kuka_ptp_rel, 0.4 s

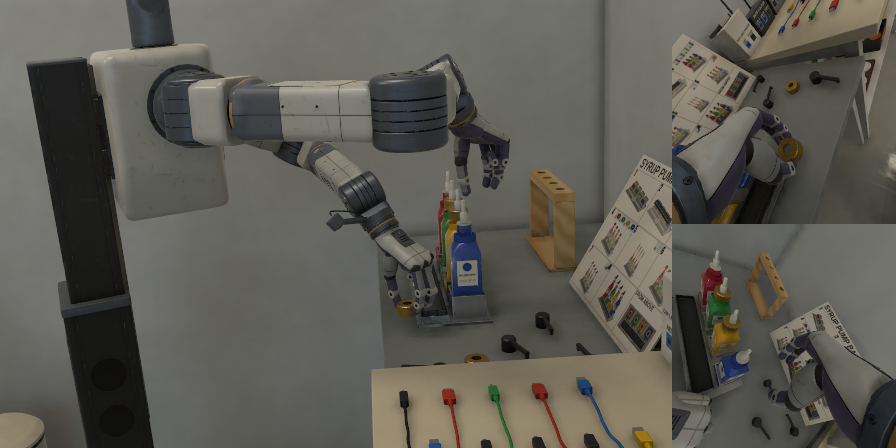R joints 88 55 -88 113 64 -63 45, 561 -180 272, 0 0 -100, 94 33 0, 49, tips 15 15 124, 24 79 125, 6 79 125, -10 40 66, -21 39 59. L joints 64 11 -99 97 41 -48 38, 425 -145 62, 0 0 -100, -46 89 0, 31, tips 14 -23 124, 24 -69 125, 6 -68 125, -10 -41 57, -22 -42 51. Torso joints 730. Base. Camera -142 -1372 587, 32 91 -26, 93 -36 -9

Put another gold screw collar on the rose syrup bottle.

R: PTP_REL {A1 0.05, A2 -0.08, A3 0.01, A4 -0.01, A5 0.02, A6 -0.08, A7 0.04}
R: GRIP(49.1)
L: PTP_REL {A1 5.00, A2 4.77, A3 7.14, A4 12.09, A5 -0.27, A6 -15.81, A7 14.23}
L: GRIP(16.0)
L: SET_ring({ring_x 0.1, ring_y -1.4, ring_z -1.1})
